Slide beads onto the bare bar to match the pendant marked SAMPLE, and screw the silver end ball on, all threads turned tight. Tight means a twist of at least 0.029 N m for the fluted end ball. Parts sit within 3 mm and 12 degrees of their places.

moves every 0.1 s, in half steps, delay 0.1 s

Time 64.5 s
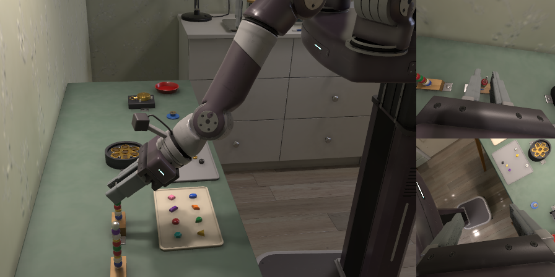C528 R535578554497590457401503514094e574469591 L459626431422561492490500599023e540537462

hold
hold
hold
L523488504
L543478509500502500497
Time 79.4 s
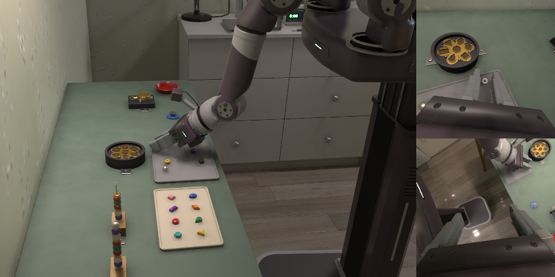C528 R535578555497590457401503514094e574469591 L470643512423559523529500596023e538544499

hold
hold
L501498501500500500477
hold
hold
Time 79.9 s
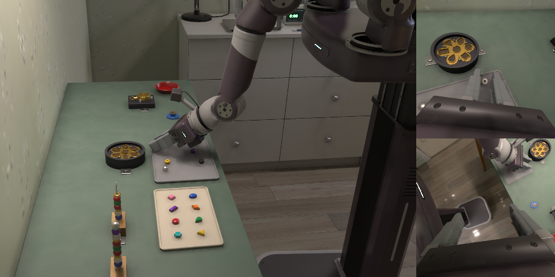C528 R535578555497590457401503514094e574469591 L470643512423559523529500596013e538544499

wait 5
L503498497
hold
hold
L503494500
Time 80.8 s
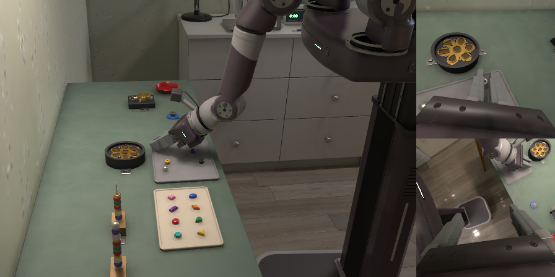C528 R535578555497590457401503514094e574469591 L470643512423559524529500596012e538544499

L503474497500496500500
L501452490500494500500
L499440462500490500500
L499440432500486500500
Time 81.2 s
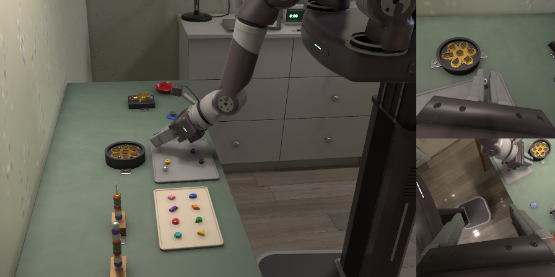C528 R535578555497590457401503514094e574469591 L470636510422559521526500597012e540536498

L497448411500486500500
L496460400500486500500
L497466393500486500500
L497466395499486501500
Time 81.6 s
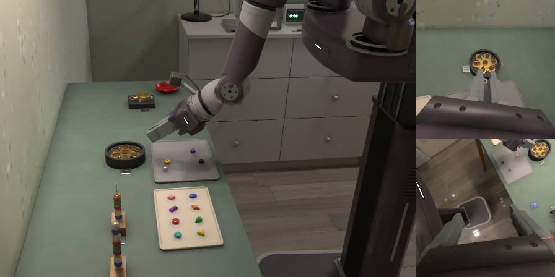C528 R535578555497590457401503514094e574469591 L470626490420559513516499599012e543528487

L497466395499484501500
L497466393500484500500
L500472392499486499500
L499476394499486499500
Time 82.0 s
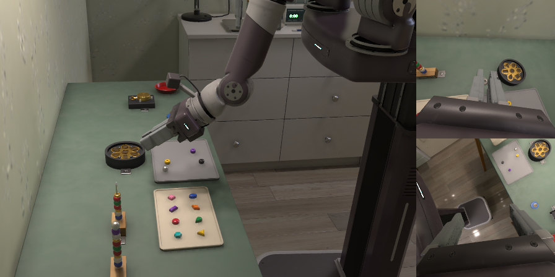C528 R535578555497590457401503514094e574469591 L469619467419559505506499600012e545524477

L499482391500484500500
L497484390499486501500
L496488394499486501500
L491490406500486500500
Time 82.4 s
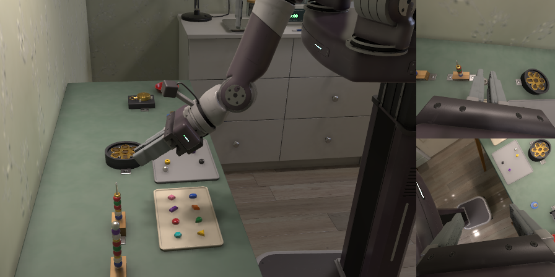C528 R535578555497590457401503514094e574469591 L469616443419559497496500600012e547524466

L480494436500490500500
L470500468
L478500491497498500500
hold
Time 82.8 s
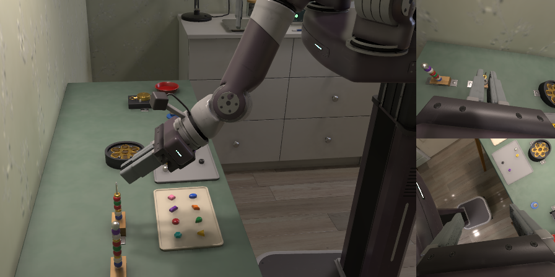C528 R535578554497590457401503514094e574469591 L464616431420559492490499600012e544527462

L502496504
hold
hold
hold
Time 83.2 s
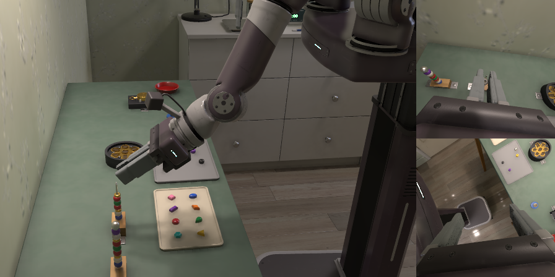C528 R535578555497590457401503514094e574469591 L464616431420559491490500599012e544527462

L500498503
hold
hold
hold
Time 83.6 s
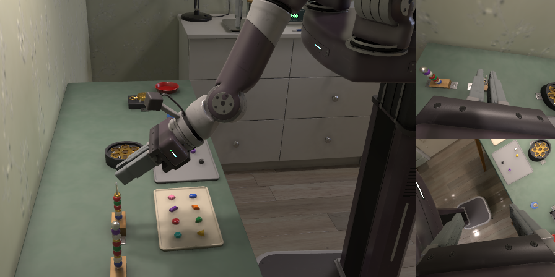C528 R535578555497590457401503514094e574469591 L464616431420559492490500599012e544527462

L500498503
L494498503
L492498503
L490498502
L490496502
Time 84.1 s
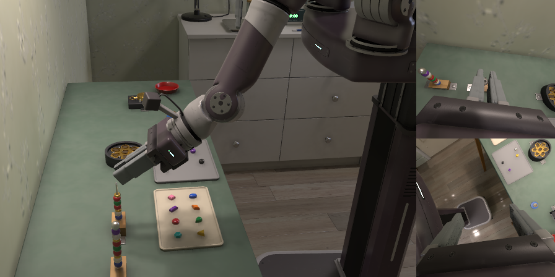C528 R535578555497590457401503514094e574469591 L462616431420559492490500599012e543528462

L492496503
L492498503
L492500503
L494502503
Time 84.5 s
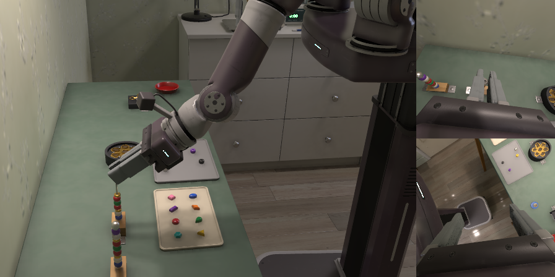C528 R535578555497590457401503514094e574469591 L460616431420559492490500599012e542529463

L499506501
L501508501
L501508501
L501506501
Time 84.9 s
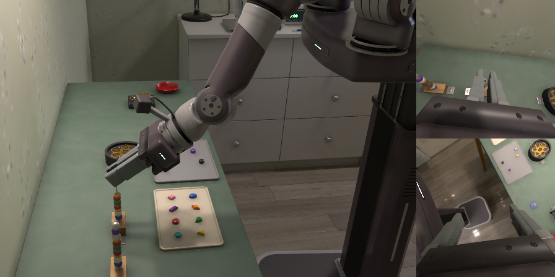C528 R535578555497590457401503514094e574469591 L459618431420559492490500599012e541531462

hold
hold
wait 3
L504496501
hold
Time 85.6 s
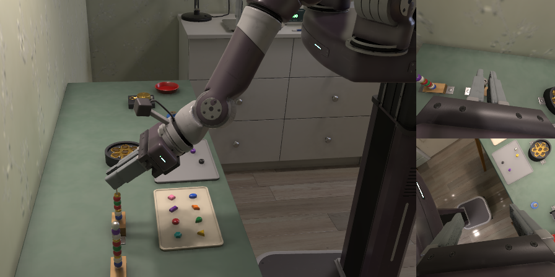C528 R535578555497590457401503514094e574469591 L459619431420559492490500599012e542531462

hold
hold
L501512501
L501524501
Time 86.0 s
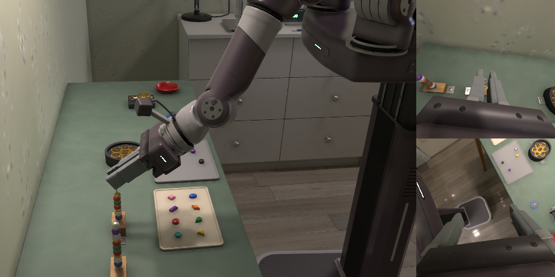C528 R535578555497590457401503514094e574469591 L459619431420559492490500599012e542531462

L501520501
L501508501500500500511
L503502503
hold
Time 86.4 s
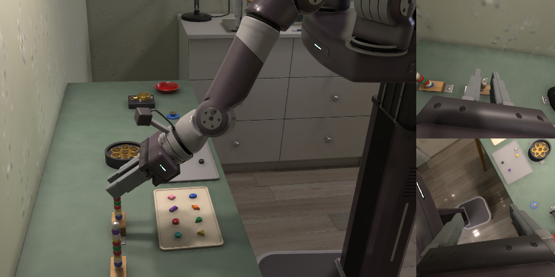C528 R535578554497590457401503514094e574469591 L459623431420559492490500599023e541535462

hold
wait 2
L523486504
L546476512500502500500
L558476534500510500500
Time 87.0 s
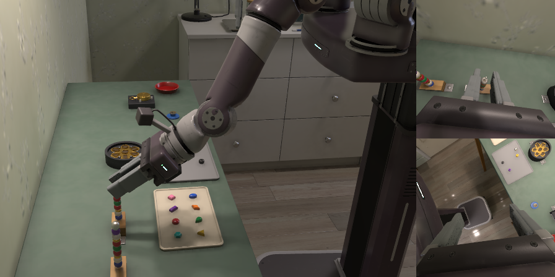C528 R535578554497590457401503514094e574469591 L462622432420559492490500599023e544531462

L561486561500518497500
L554500586500522497500
L544510604500524497500
L538514607500524497500
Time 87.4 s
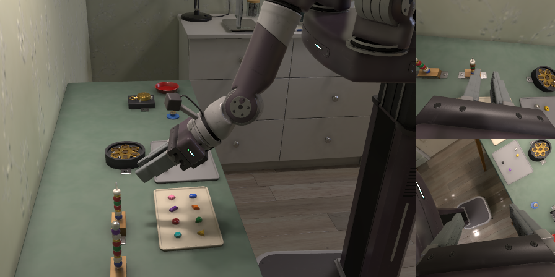C528 R535578554497590457401503514094e574469591 L474620446420560501502501600023e548525467

L538516607500524497500
L540516608500522497500
L541514610500522497500
L540514608500522497500
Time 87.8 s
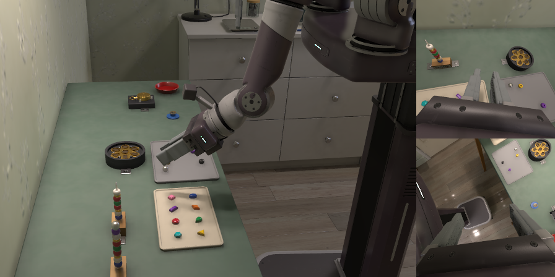C528 R535578555497590457401503514094e574469591 L481624466423562512516501599023e549524473

L540516608501524499500
L541516607503524497500
L541516604501522496500
L539520603500522497500
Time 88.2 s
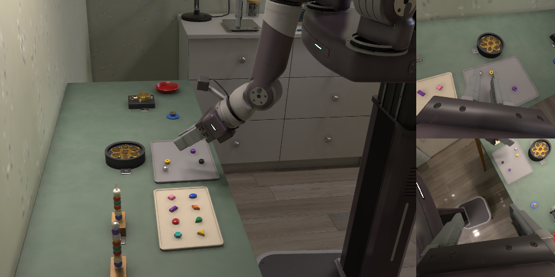C528 R535578555497590457401503514094e574469591 L490628491428564526534501594023e549524484

L533526595500522497500e481516539
L517532564501518499500e473524521
L505534534501514499500
L499522513
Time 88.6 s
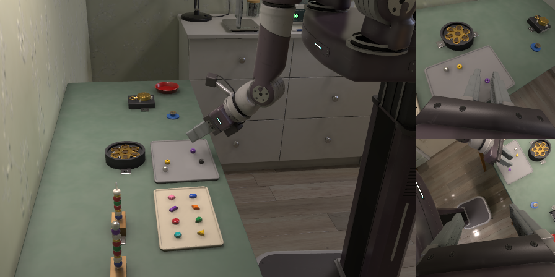C528 R535578555497590457401503514094e574469591 L494633507432565534545501589023e545527490

hold
hold
hold
L496510507
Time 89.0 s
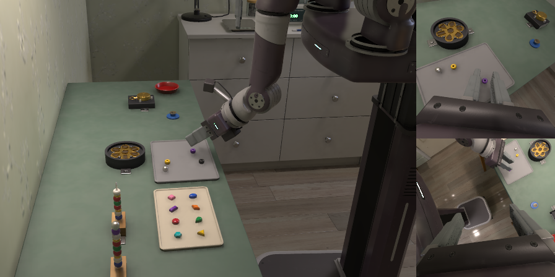C528 R535578555497590457401503514094e574469591 L494636509434566536548500588023e544530490

L491522510
L492524509
L497520506
L501520501
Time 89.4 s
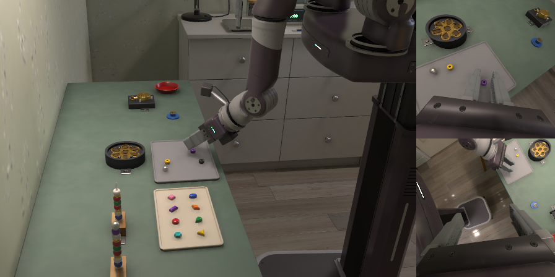C528 R535578555497590457401503514094e574469591 L492640510434566537548500588023e542534491

L503518500
L503510500
hold
hold
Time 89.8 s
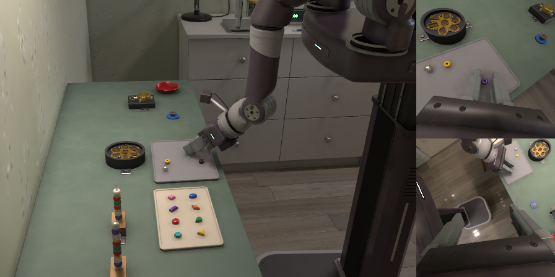C528 R535578555497590457401503514094e574469591 L492643510434565536548500588023e542538491

hold
L501500501500502500477
hold
hold
hold
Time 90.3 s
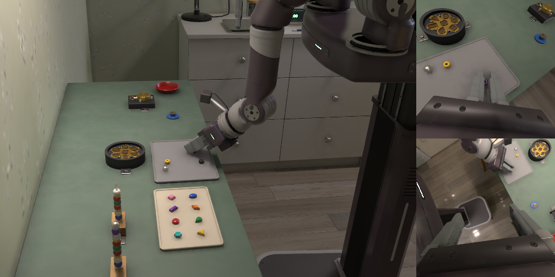C528 R535578555497590457401503514094e574469591 L492644510434565537549500587012e542538491

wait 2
L500476497500494500500
L497450489500488500500
L488436462500484500500
L480440433500480500500
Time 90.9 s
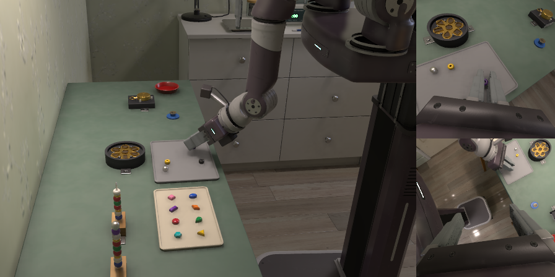C528 R535578555497590457401503514094e574469591 L491637508432566533544500590012e544530491

L470446411500478500500
L468458401500478500500
L466464397500478500500
L466464397497478500500
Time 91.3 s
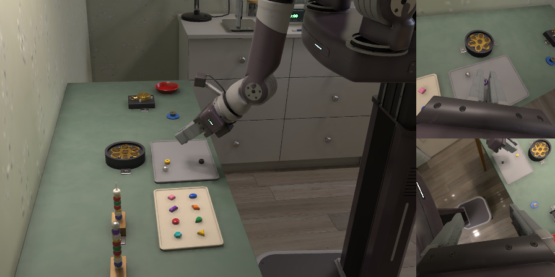C528 R535578555497590457401503514094e574469591 L486626489428565523529499596012e546522482

L466466394497478500500
L468466393499478501500
L468472393500478500500
L468476393499476499500
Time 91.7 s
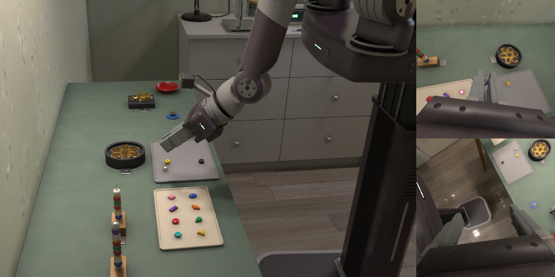C528 R535578555497590457401503514094e574469591 L479620466425565511514499599012e547519473

L468480393497476500500
L466484394499478501500
L465486398499480501500
L465488407497480500500
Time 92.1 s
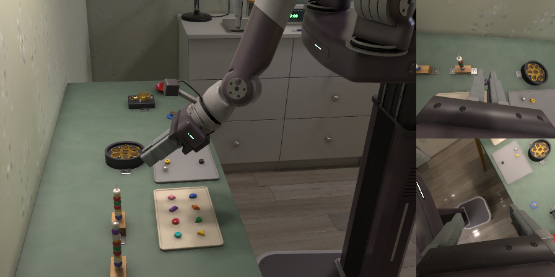C528 R535578555497590457401503514094e574469591 L472616446425566500500499600012e546520467

L464494435497486500500
L464500468
L477500490
hold
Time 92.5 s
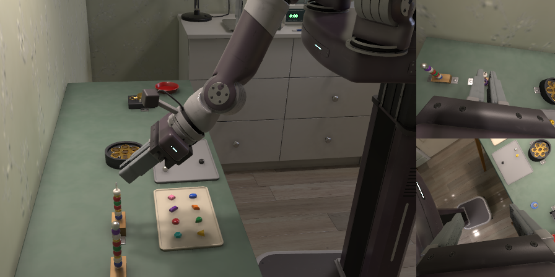C528 R535578554497590457401503514094e574469591 L464616431425566493490500600012e542524462

hold
hold
L500498503
L496498502
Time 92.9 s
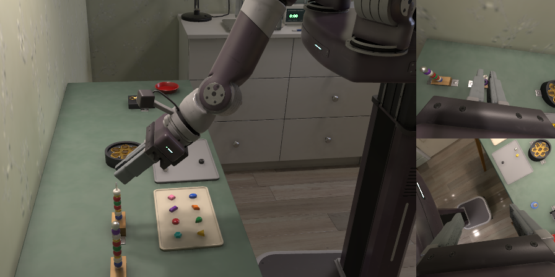C528 R535578555497590457401503514094e574469591 L464616431425565492490500600012e542524462

L493498502
L492498503
L492498503
L490496502
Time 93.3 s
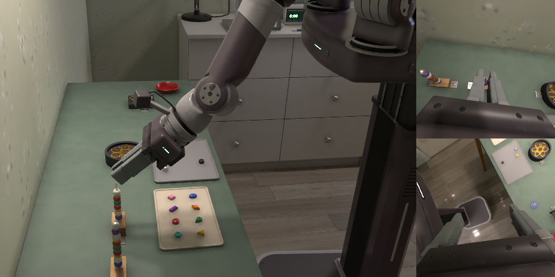C528 R535578554497590457401503514094e574469591 L462616431425566492490500600012e541525462

L490498502
L492500503
L493502502
L497504503
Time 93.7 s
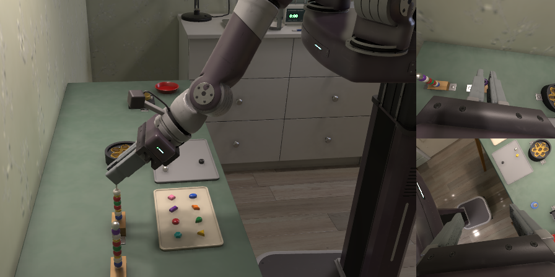C528 R535578555497590457401503514094e574469591 L459616431425565492490500600012e539526462

L500506503
L501508501
L501508501
hold
